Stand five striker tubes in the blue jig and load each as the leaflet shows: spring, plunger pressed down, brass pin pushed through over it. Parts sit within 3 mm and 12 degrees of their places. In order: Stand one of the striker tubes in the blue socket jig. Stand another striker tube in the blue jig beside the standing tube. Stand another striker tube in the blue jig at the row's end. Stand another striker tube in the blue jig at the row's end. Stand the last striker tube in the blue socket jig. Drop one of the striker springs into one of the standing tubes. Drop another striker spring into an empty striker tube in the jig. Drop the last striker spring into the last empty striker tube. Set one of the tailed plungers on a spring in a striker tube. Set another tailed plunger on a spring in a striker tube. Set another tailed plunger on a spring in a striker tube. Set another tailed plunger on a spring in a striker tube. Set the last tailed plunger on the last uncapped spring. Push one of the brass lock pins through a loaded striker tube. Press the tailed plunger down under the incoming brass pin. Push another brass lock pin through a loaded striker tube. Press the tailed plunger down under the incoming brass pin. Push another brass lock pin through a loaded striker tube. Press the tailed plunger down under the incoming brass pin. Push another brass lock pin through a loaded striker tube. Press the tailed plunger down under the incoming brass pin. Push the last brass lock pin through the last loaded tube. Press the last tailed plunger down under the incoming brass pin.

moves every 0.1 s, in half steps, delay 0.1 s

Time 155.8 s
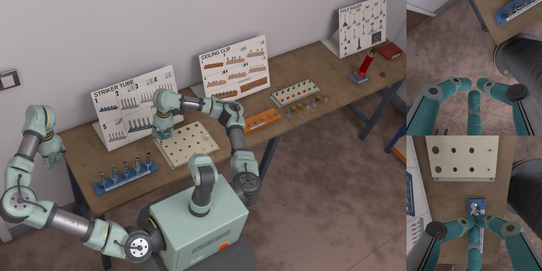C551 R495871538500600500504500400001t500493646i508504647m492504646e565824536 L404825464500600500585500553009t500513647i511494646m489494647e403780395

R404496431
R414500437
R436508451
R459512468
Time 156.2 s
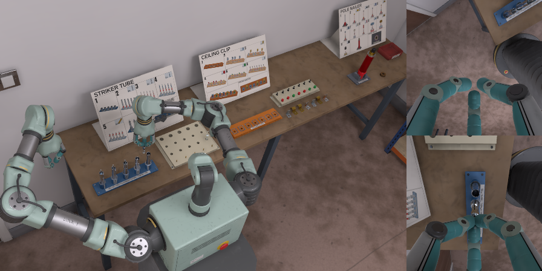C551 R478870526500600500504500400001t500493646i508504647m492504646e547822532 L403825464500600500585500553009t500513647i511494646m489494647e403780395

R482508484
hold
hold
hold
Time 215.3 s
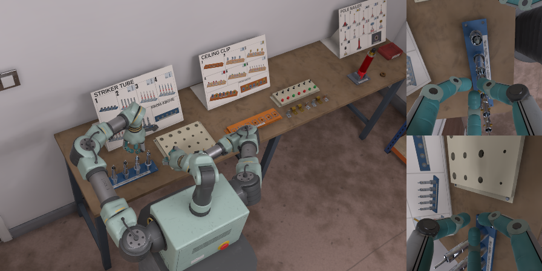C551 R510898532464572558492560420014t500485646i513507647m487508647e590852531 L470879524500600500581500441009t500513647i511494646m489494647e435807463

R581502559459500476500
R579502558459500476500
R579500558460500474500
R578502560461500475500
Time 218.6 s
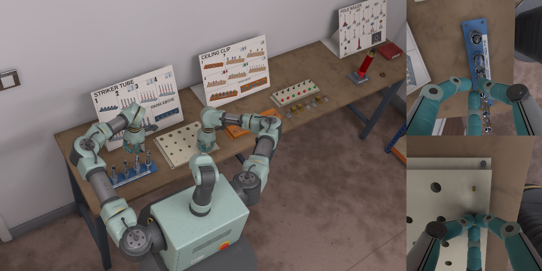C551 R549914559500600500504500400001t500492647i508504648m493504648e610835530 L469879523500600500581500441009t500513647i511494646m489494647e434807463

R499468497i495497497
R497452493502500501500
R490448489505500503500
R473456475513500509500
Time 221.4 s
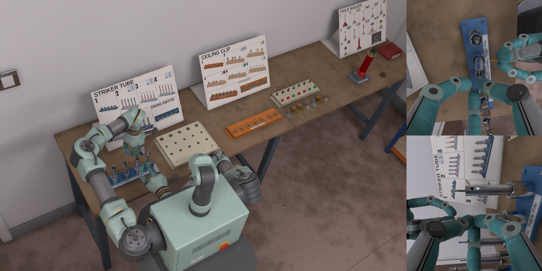C551 R481894514447505585460586470000t500492646i507504647m493504647e560879513 L469883523500600500581500441009t500513647i511494646m489494647e434810464

R493498496 Lt500501500
hold
hold
hold
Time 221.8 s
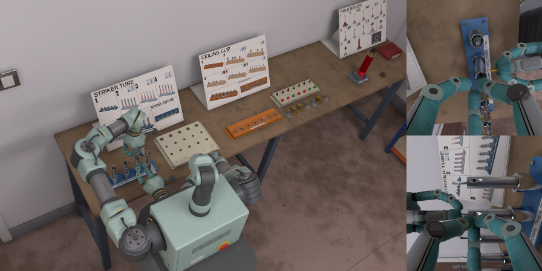C551 R479894513447500585457586473000t500492646i507504647m493504647e558880512 L469885523500600500581500442009t500513646i511494646m489494647e434811464

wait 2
R501498498 Lt500501500
hold
Lt500502501
hold
R501498498
hold
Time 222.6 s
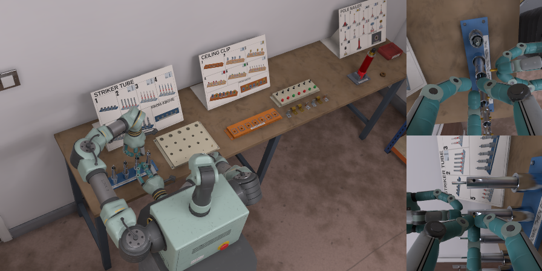C551 R479894513447500585457586473000t500492646i507504647m493504647e558880512 L469885523500600500581500442010t500514647i511494646m489494647e434811464

R500498500
R499498502
R498498503
R497498505 Lt500500501
R497498505
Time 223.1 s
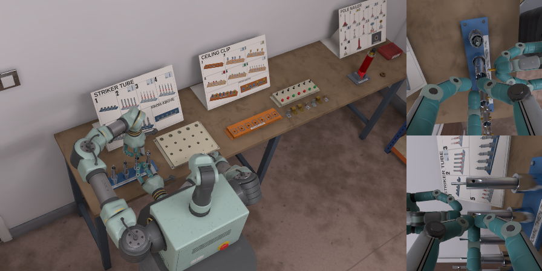C551 R478895514447500585457586473000t500492646i507504647m493504647e558880512 L469885523500600500581500442010t500514647i511494646m489494647e434811464

R497496505 Lt500499500
R498496503 Lt500500499
R498496503
Lt500501500
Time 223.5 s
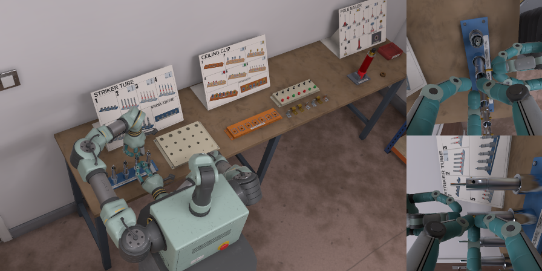C551 R478894515447500585457586473000t500492646i507504647m493504647e557879513 L469885523500600500581500442009t500512646i511494646m489494647e434811464

hold
R498498499
hold
hold
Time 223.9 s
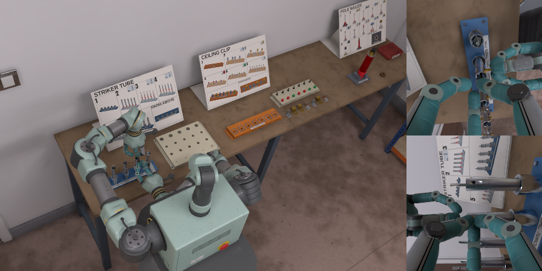C551 R477894515447500585457586473000t500492646i507504647m493504647e557878513 L469885523500600500581500442009t500513646i511494646m489494647e434811464

hold
Lt500501501
R499498497
R498498499
R497498501
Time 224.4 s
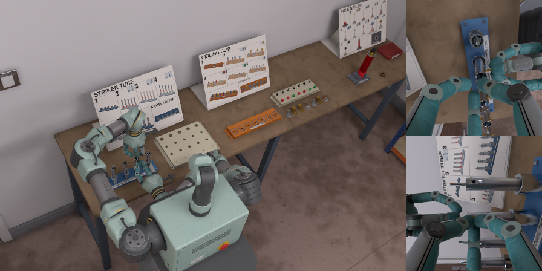C551 R477894515447500585457586473000t500492646i507504647m493504647e557878513 L469885523500600500581500442009t500513647i511494646m489494647e434811464

R498496503
R497498505i495497497m506497497
R497498505
R497498505
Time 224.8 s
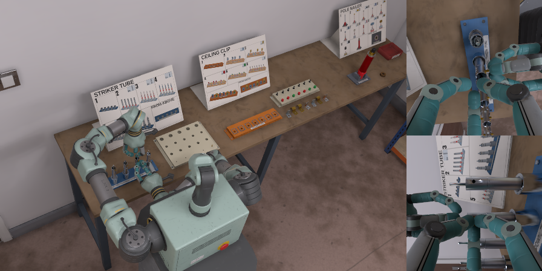C551 R477894516447500585457586473000t500492646i507504647m493504647e557878513 L469885523500600500581500442009t500513647i511494646m489494647e434811464

hold
hold
hold
Rt500502499i496498498m504498498 Lt500501500
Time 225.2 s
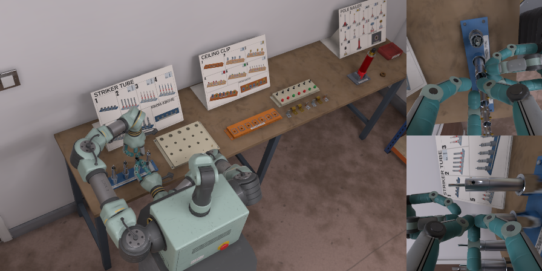C551 R476895517447500585457586473000t500492646i507504647m493504647e556877514 L469885523500600500581500442009t500513647i511494646m489494647e434811464

Rt500501499i499499499m502499499
Rt500499500i501500500m499500500
Rt500498500i502501500m498501500
Rt500497500i503502500m497502500
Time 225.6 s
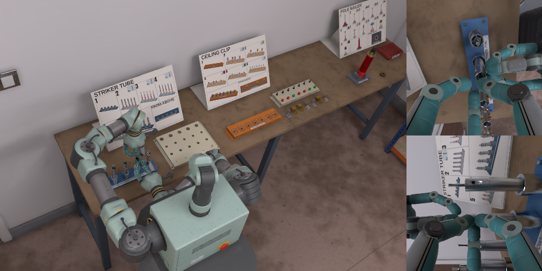C551 R476895517447500585457586473003t500491646i509505647m492504647e556877514 L469885523500600500581500442009t500513646i511494646m489494647e434811464

Rt500497500m497502500
Rm497502500
hold
hold
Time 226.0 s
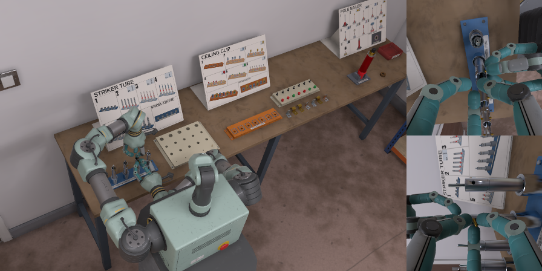C551 R476895517447500585457586473009t500488646i511506647m489506647e556877514 L469885523500600500581500442010t500513646i511494646m489494647e434811464

R503498492
R505498489
R506498487
R504498491
hold
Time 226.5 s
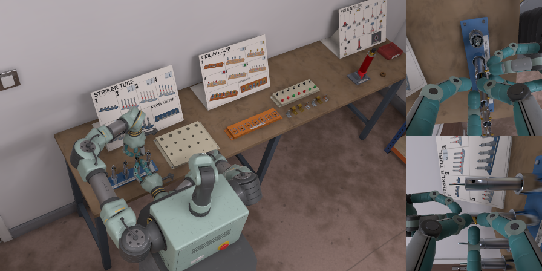C551 R477895516447500585457586473010t500488646i511506647m489506647e557878513 L469885523500600500581500442010t500513646i511494646m489494647e434811464

R502498497
hold
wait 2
Rt500504500i496498500m504498500
Rt500505500i495497500m505498500
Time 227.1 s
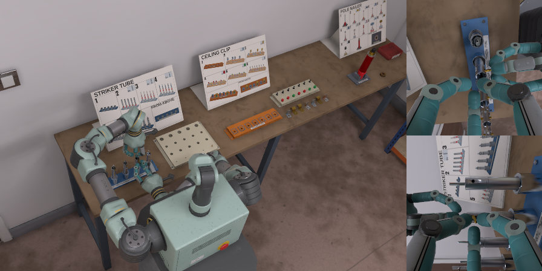C551 R477895515447500585457586473010t500488646i511506647m488506647e557879513 L469885523500600500581500442010t500513646i511494646m489494647e434811464

Rt500505500i495497500m505497500 Lt500500501
Rt500505500i495497499m505497499
Rt500502499i496498498m503498498
R500498500t500504498i494497497m506497497
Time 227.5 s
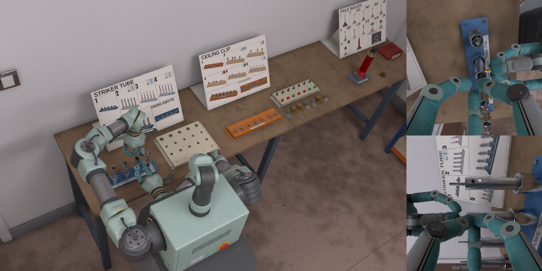C551 R477895515447500585457586473000t500492647i507504647m493504647e557879513 L469885523500600500581500442009t500513647i511494646m489494647e434811464

R499496502t500507496i490494494m510494494 Lt500501500
R497496505t500513493i484491489m516491489
R497498505i484491489m516491489
R497498505
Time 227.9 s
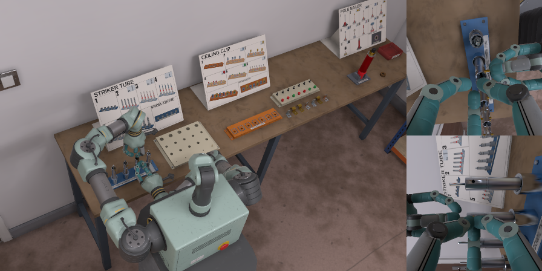C551 R477895516447500585457586473000t500494646i505502646m495503646e557878513 L469885523500600500581500442009t500513647i511494646m489494647e434811464

hold
R500498500
Ri483490488
hold
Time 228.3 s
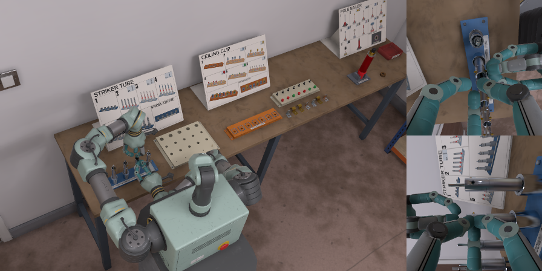C551 R476895517447500585457586473000t500494647i506503647m495503646e557878513 L469885523500600500581500442009t500513647i511494646m489494647e434811464

hold
Rt500511493i485491489m515492490 L499482497
R502496497t500504497i494497495m506496495 L501466498t500501500
R510496485t500494499i504503499m495502499 L511456505
R521496471498500499500t500490500i507505500m491506500 L526458512
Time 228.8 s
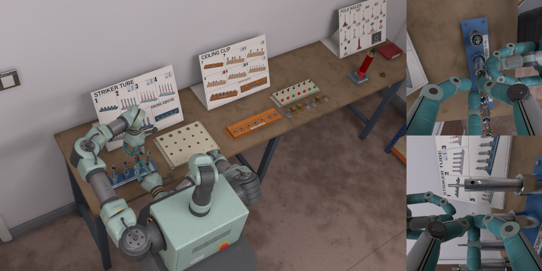C551 R477895517447500585457586473000t500493646i507503646m495502646e557878513 L469882523500600500581500442010t500514647i511494646m489494647e434809464

R539496477490500493500e528506501 L542474523t500499500
R557492494480500487500m495503502e546492518 L556490531
R572492518470500480500m498501501 L554502530
R578492534465500477500t500500501 L546504525
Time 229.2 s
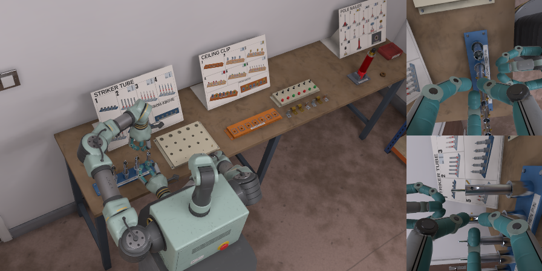C551 R484895514447510584462586466015t500484646i513508646m486508647e561879513 L477878528500600500581500442009t500513647i511494646m489494647e441807467

R582494546463498476500t500501501m501500500 L526502515
R582498551461498475500e592424557
R584500554461500475500t500501500e593406558
R584502557461500475500e594390554
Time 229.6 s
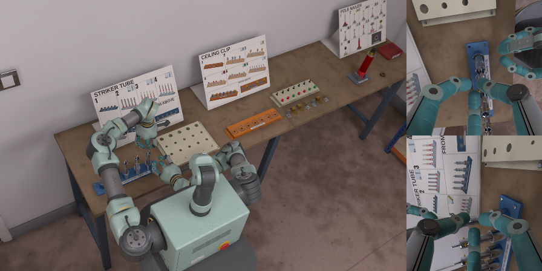C551 R499895522450537578475581446015t500485647i513508647m487508647e577871522 L481879531500600500581500442009t500513647i511494646m489494647e447808471

R585504560460502474500
R584506562460500474500
R584504562460500474500
R582502561459500476500
